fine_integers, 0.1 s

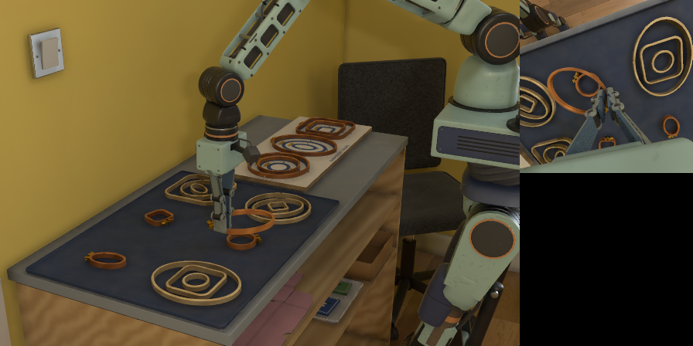R 450 408 67, 1 1 -100, 4 100 1, 6. Base. Camera -182 1519 693, 41 -83 -38, -90 -44 0
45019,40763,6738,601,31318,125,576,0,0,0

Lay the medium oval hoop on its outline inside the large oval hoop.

46163,36049,8438,1562,31369,105,2,-1,18,0
